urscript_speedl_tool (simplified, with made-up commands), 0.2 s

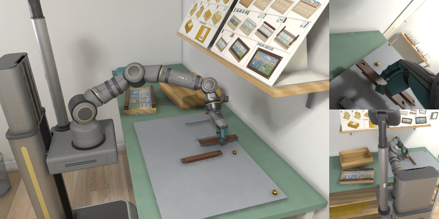R 209 585 878, 0 100 0, 25 0 -97, 17, tips 12 25 104, 18 54 106, 3 55 105. Base. Camera 631, -1 45 89, 100 3 0

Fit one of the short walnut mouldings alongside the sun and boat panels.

speedl(in_tool([-0.059, -0.183, -0.063, 0.00, 0.00, -0.84]), a=5)
rq_move(247)
set_thumb([0.000, 0.000, 0.000])
set_index([0.000, 0.000, 0.000])
set_middle([0.000, 0.000, 0.000])
set_base([0.000, 0.000, 0.00])
